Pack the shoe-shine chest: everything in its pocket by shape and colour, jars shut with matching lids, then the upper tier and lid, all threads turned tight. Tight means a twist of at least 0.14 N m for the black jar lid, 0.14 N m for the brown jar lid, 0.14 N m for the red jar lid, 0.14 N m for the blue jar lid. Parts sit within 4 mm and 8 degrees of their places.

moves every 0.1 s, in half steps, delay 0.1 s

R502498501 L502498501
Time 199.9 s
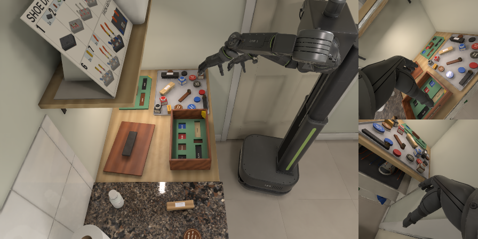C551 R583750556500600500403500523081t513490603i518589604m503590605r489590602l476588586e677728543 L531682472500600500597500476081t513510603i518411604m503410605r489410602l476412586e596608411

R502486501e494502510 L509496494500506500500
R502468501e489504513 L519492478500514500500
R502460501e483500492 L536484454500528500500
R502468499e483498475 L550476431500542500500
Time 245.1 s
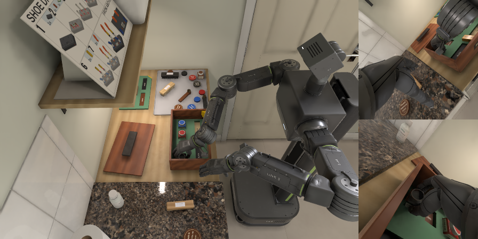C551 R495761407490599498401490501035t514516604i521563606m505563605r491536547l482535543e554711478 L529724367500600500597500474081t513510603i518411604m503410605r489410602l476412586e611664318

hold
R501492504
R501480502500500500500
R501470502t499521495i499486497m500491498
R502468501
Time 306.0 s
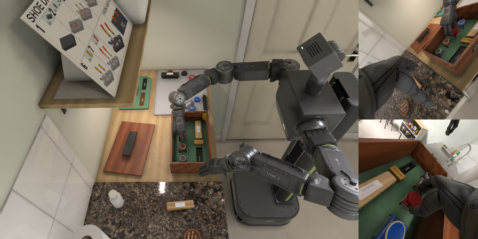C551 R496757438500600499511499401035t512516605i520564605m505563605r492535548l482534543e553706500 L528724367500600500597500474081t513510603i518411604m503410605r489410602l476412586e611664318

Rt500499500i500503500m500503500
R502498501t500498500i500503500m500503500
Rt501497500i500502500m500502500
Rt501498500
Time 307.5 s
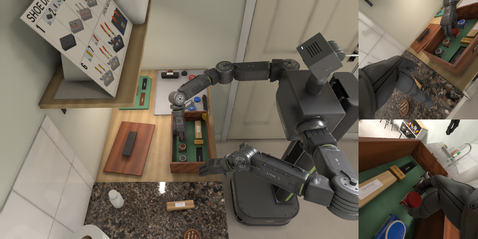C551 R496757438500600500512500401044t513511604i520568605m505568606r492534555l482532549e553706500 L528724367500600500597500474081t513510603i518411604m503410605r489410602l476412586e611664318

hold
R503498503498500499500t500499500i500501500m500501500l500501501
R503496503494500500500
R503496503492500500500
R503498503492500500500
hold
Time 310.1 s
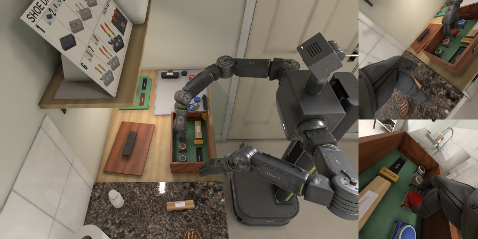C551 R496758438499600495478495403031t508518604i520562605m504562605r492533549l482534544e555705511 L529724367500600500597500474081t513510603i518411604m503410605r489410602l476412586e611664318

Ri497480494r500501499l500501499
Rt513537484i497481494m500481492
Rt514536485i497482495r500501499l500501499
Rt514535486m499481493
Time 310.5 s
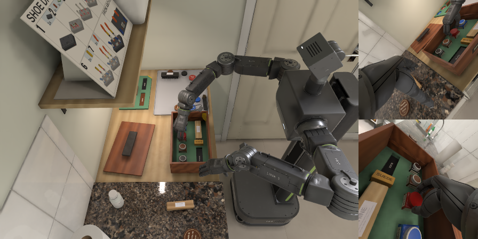C551 R496758438498600495465495406031t506518604i520561605m506562605r492534548l482535543e556703514 L528724367500600500597500474081t513510603i518411604m503410605r489410602l476412586e611664318

hold
Rt507519495i498491498m499490497
R502496501500502500500t499500500i500499500m500499500
Rt499499500i500501500m500501500l500499500
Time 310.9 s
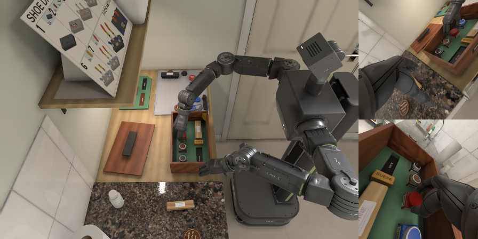C551 R496758438498600495465495406031t508518604i520562605m506562605r492535547l482535543e556703514 L528724367500600500597500474081t513510603i518411604m503410605r489410602l476412586e611664318

Rt499499500i500501500m500502500
Rt500499500i500502500m500502500
Rt500499500i500503500m500502500
R503484503t503491500i499509500m500507500r500499503l500500502
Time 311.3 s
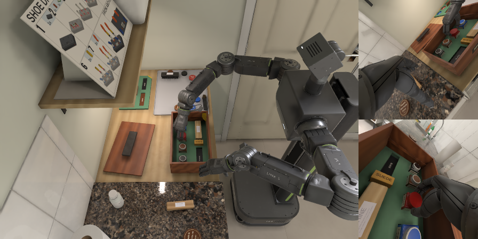C551 R496757438498600495464495407037t507515604i521564605m506565606r492535547l481534543e556702514 L528724367500600500597500474081t513510603i518411604m503410605r489410602l476412586e611664318

R502464501t504492500i499510500m500507500l501499503
R504432507t504494500i499506500m500504500r500499506l501499505
R509404518t503499500i500499500e507448519
R516400545500498500500
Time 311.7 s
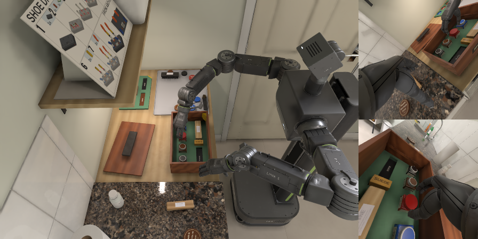C551 R496751439498600495464495407052t511508604i520573605m506571606r492534552l482533547e556700515 L528724367500600500597500474081t513510603i518411604m503410605r489410602l476412586e611664318

R527418582502496499500r500500502l500500501
R536448615502494499500l500500501
R544474637502492499500t501500500r500500502l500500501e558494605
R547490649504492499500l500500501e564504603
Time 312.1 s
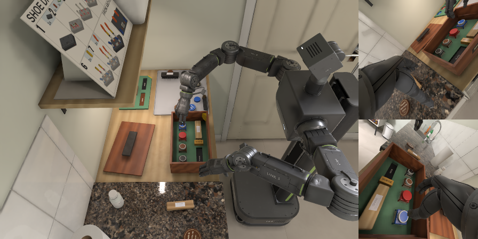C551 R500738452498600496466495406050t512508604i520570605m506571606r492534554l482533549e561693525 L528724367500600500597500474081t513510603i518411604m503410605r489410602l476412586e611664318

R550498652503492497500l500500501e571508599
R550500652503492497500e573510589
R548502653503492497500e577508581
R548502653503492497500
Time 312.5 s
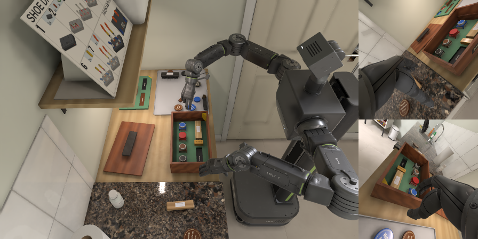C551 R508737477498600497470497405050t513508604i520570606m506571606r492534556l482533550e572693542 L528724368500600500597500474081t513510603i518411604m503410605r489410602l476412586e611664318

R550500652503490497500
R546514645503492497500
R542538630504492499500
R532570599
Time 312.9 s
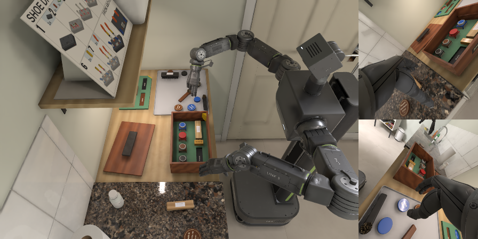C551 R516738502499600499475499403050t513508604i520570606m506571606r492534556l482533550e586696554 L528724368500600500597500474081t513510603i518411604m503410605r489410602l476412586e611664318

R520604563e527528516
R512612532501498498500
R507600513
R505570503
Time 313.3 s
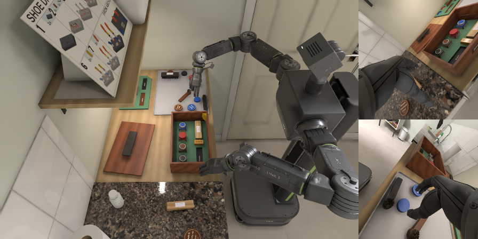C551 R519754512500600499477499403050t513508604i520570606m506571606r492534556l482533550e592700558 L528724368500600500597500474081t513510603i518411604m503410605r489410602l476412586e611664318

hold
R502512499
hold
hold
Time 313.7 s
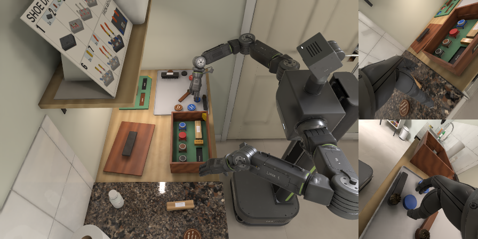C551 R519761512500600500477500403050t513508604i520570606m506571606r492534556l482533550e591703557 L528724368500600500597500474081t513510603i518411604m503410605r489410602l476412586e611664318

hold
hold
hold
R501498498
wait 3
R502512499
R502524499
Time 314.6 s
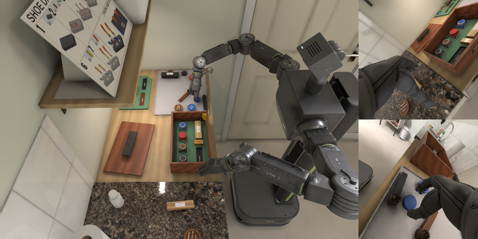C551 R519761512500600500477500403050t513508604i520570606m506571606r492534556l482533550e591703557 L528724368500600500597500474081t513510603i518411604m503410605r489410602l476412586e611664318

R504534499
R504532499t500503500i500498500m500497499
R502524499t500506500i500492500m500495499
R502514499i500490500m500495500
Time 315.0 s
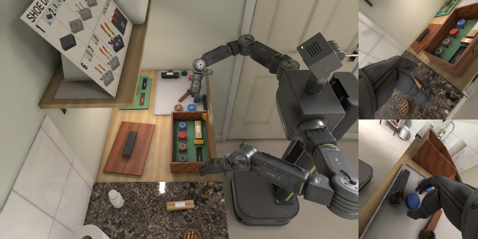C551 R519766512500600500477500403049t513508604i520570606m506570606r492534556l482533550e591705557 L528724368500600500597500474081t513510603i518411604m503410605r489410602l476412586e611664318

Rt500505500i500495500m500495500
Rt500504500i500496500m500495500
Rt500499500i500499500m500495500
R502496499t500505499i499495499m500498499r500500499
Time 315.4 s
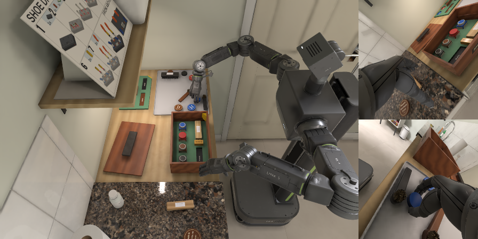C551 R519767512500600500477500403037t513514604i520562606m506564605r492534556l482533550e590706556 L528724368500600500597500474081t513510603i518411604m503410605r489410602l476412586e611664318

R502476499t501513498i499492498m499496498r500500497l500500498
R502448499t502519496i499491498m499495498
R502406499m500494498l501500498e506464507
R501378496t502518496i499490498m500493498r500500498l501501498
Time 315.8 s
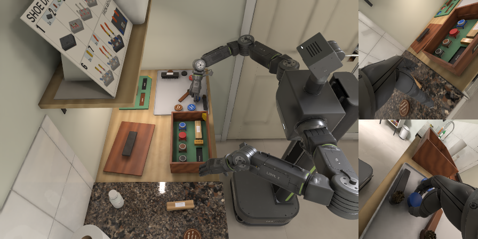C551 R519764512500600500477500403034t512515604i520561605m505562604r492534553l482533548e591705557 L528724368500600500597500474081t513510603i518411604m503410605r489410602l476412586e611664318

R493370475502494499500i499489498r500500498
R483384449500486500500t501517497r500500498l500500498
R467420412500478500500r499500498l500500498
R452456380500470500500e407480429
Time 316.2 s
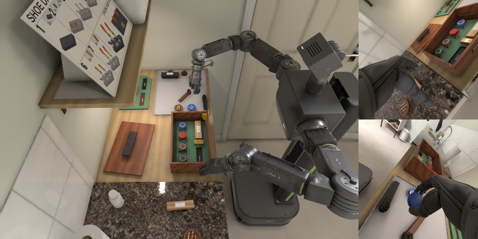C551 R518744509500600500480500402033t513516604i520560605m505562604r492534551l483534546e589698556 L529723368500600500597500474081t513510603i518411604m503410605r489410602l476412586e611664318

R447482359500466500500m500493499r500500498l500500498
R443494352500462500500
R444496349500462500500
R446500349500462500500t502518496r500501499l500501499e401496356
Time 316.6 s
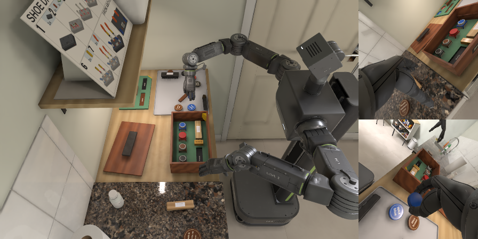C551 R509739488500600500498500400033t512515604i520560605m505562605r492534549l482534544e573696543 L528724368500600500597500474081t513510603i518411604m503410605r489410602l476412586e611664318

R448508354501464502500e412492345
R451520366499468502500e425502340
R462544400499476502500e452524370
R478566440499486502500t502517497i499490498r499501499e474536414
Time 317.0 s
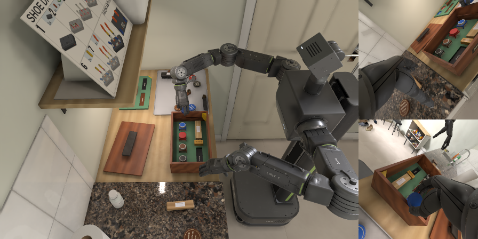C551 R499740463501600500519500402033t512515604i520560605m505562605r492534548l482535543e558695518 L528724367500600500597500474081t513510603i518411604m503410605r489410602l476412586e611664318

R493574475
R500566494
R502542501
Rt502516497i498491498m500494498r500501499
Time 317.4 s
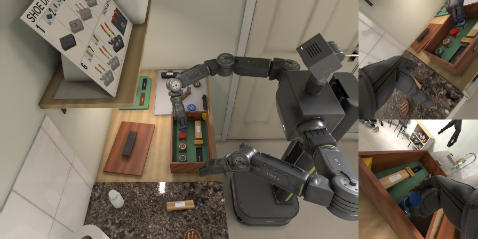C551 R496751455500600500525500403033t512515604i521560606m505562605r491535547l482535543e554701508 L528724367500600500597500474081t513510603i518411604m503410605r489410602l476412586e611664318

R502506501t502515497
hold
hold
hold
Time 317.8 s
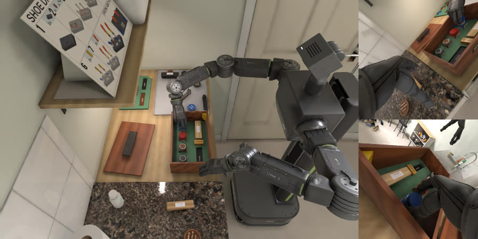C551 R496754455500600500525500403033t512515604i520560606m505562605r491536547l482535543e554702508 L528724367500600500597500474081t513510603i518411604m503410605r489410602l476412586e611664318

Rt502516497
hold
R503498503
R503498505
hold
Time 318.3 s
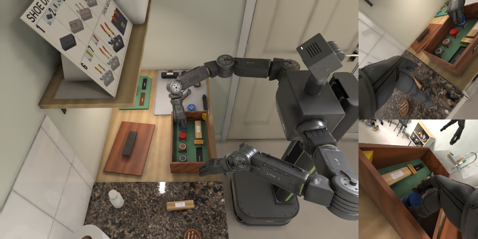C551 R496754455500600500525500403033t513515604i520560606m505562605r491536547l482535543e554702508 L528724367500600500597500474081t513510603i518411604m503410605r489410602l476412586e611664318

hold
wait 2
R506506498502498499500
R506512498
R506516498
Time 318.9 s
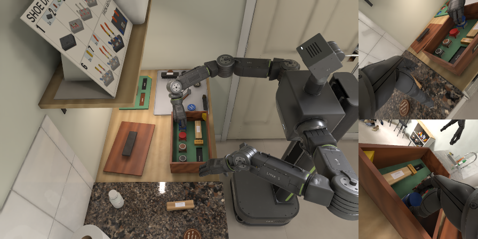C551 R496754456500600500526500403033t513515604i520560606m505562605r491536547l482535543e554702508 L528724367500600500597500474081t513510603i518411604m503410605r489410602l476412586e611664318

R504514499502502499500
R504510501502514499500
R504506501500528500500
R502502501500550500500
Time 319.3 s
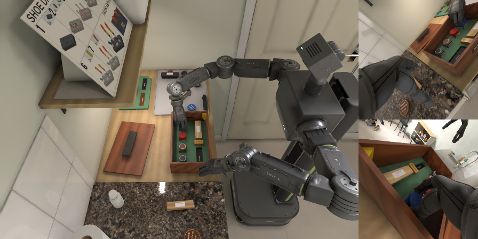C551 R496757455501600501524501403033t513515604i520560606m505561605r491536547l482535543e554703508 L528724367500600500597500474081t513510603i518411604m503410605r489410602l476412586e611664318

R502500501500566500500e520482563
R501500502500576500500
R501498502498580501500
R502498501498582501500t502517496i499490498e517454543
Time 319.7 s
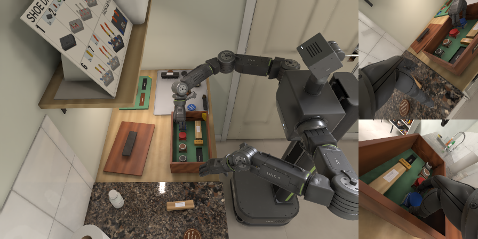C551 R496757455501600502491502400033t513515604i520560605m506561605r491536547l482535543e557701517 L528724368500600500597500474081t513510603i518411604m503410605r489410602l476412586e611664318

R502498501498584501500
R502498501498584501500
R502500501498580501500
R502498501498568501500
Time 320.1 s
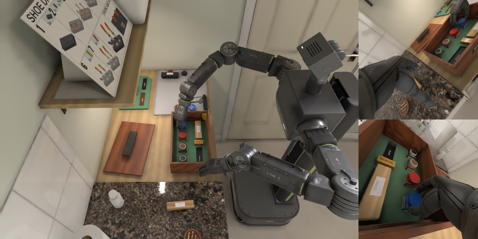C551 R496757455501600501446502416033t513515604i520560606m506562605r491536547l482535543e560692523 L528724367500600500597500474081t513510603i518411604m503410605r489410602l476412586e611664318

R502498501498554499500
R502498501498534499500e499480488
hold
hold
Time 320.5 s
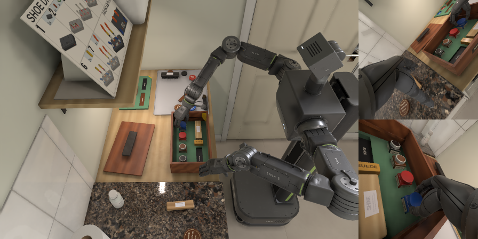C551 R496757455502600500421501438033t512515604i520560606m506562605r491536547l482535543e560683521 L528724367500600500597500474081t513510603i518411604m503410605r489410602l476412586e611664318

hold
hold
R502498501499502504500t502513498i499492498m500495499
R505496503498502507500t501504500i500497500m500498500
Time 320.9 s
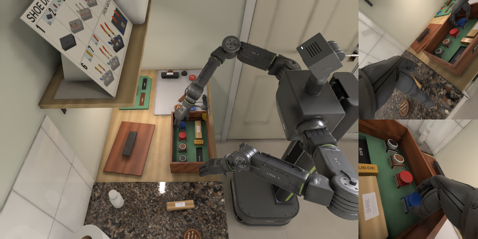C551 R496757455502600499420501440033t512515604i520560606m506562605r491536547l482535543e560683521 L528724367500600500597500474081t513510603i518411604m503410605r489410602l476412586e611664318

R505496505496500509500t500499500i500501500m500501500
R505496505496498509500t500499500i500502500m500501500e504512515
R505496505497486505500t500499500i500502500m500502500
R505498503499472502500t500498500i500502500m500502500
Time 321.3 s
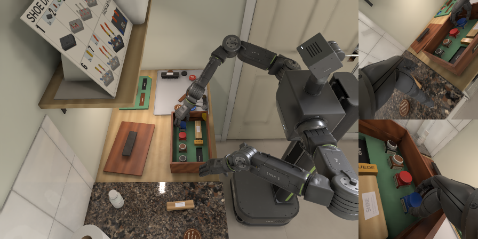C551 R496756455497600498420496440037t512513604i521562606m506563605r491536547l482535543e561683522 L528724367500600500597500474081t513510603i518411604m503410605r489410602l476412586e611664318

R501498502498452501500t500495500i500507500m500506500r500499501l500500501
R501496502498434501500t501496500l500499503
R501480502493424504500t501498500m500503500r500498505
R503466505489418507500i499501500r500499504l501498504
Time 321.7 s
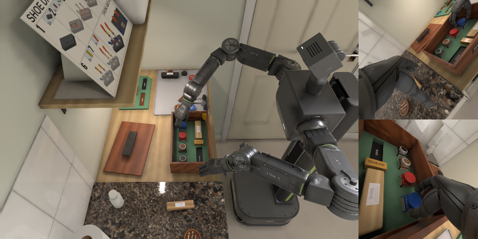C551 R496756455498600497439496420047t512510605i521569606m506569605r491535548l482534545e561689525 L528724367500600500597500474081t513510603i518411604m503410605r489410602l476412586e611664318

R503464505489416507500l500500503
R503470503493416504500r500500502
R502482499496416501500r500500502l500500501e473532435
R501496498498418501500l500500501e462518411
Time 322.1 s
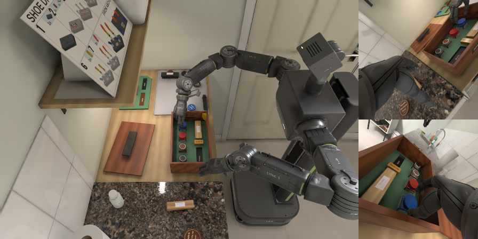C551 R496751456498600491483491402046t513510604i520569606m506569605r491534552l481534548e561701525 L528724368500600500597500474081t513510603i518411604m503410605r489410602l476412586e611664318

R501520498504428501500r500500502
R502538499509444502500l501500501
R504538501511466503500r500500502
R504522501t500503500i500497500m500497500l501499501
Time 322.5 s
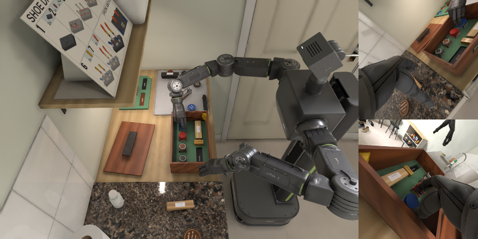C551 R496754455502600493522493403046t513510605i520569606m506569605r492534554l482534549e555704511 L528724367500600500597500474081t513510603i518411604m503410605r489410602l476412586e611663318

R504510501t500505500i500495500m500495500
R503504503
R503502503500500500500t500505500i500495500m500495500
Rt500504500i500495500m500495500
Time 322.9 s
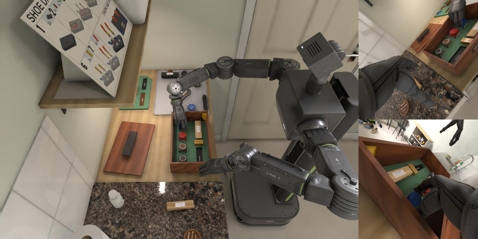C551 R496757455501600495526495404038t513514605i520564606m506564605r492534555l482533550e555705508 L528724367500600500597500474081t513510603i518411604m503410605r489410602l476412586e611664318

R502500501t500501500i500498500m500499500
R502500501500502500500t500507499i500495499m499497499
R502500501500514500500t501516497i499492498m499494498r500500498l500500498
R502500501500530500500t501522494i499489497m499491497
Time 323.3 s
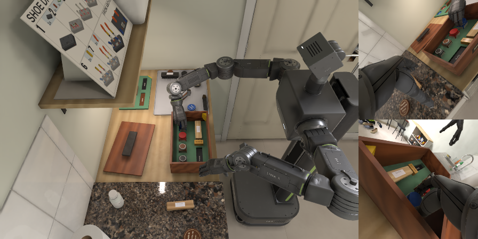C551 R496757455501600495525495403035t513515605i520562606m505563605r492534555l482533550e555705508 L528724367500600500597500474081t513510603i518411604m503410605r489410602l476412586e611663318

R503500503500552500500t502521495r500500497l501500498e518488563
R505500503498570501500t502522494i499488497m500490497l501500498
R505498503498584501500t503521495r500500498
R504498501498588501500r500500498l500500498
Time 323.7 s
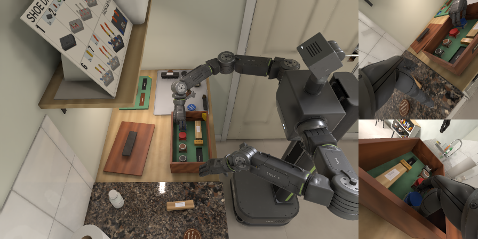C551 R496757455500600496495496400033t512517604i520562605m505562605r492534552l483533547e557704516 L528724367500600500597500474081t513510603i518411604m503410605r489410602l476412586e611664318

R504498501498590501500r500500498l500500498e519436543
R504500501498588501500
R504500501498588501500t503520495i498488498r500500498l500501498
R504500501498586501500e501402471
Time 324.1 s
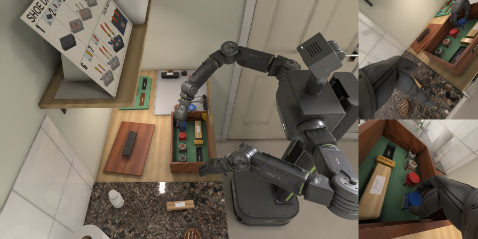C551 R496757455497600497446496416033t512517604i521562605m505562605r492533550l482533545e561694525 L528724368500600500597500474081t513510603i518411604m503410605r489410602l476412586e611664318

R506500500498586501500e499434471
R506500500498586501500m500491498r500501498l500501499e494478479
R504500501498590501500t503518496i498489498
R502500501499592502500t504517496l500501499
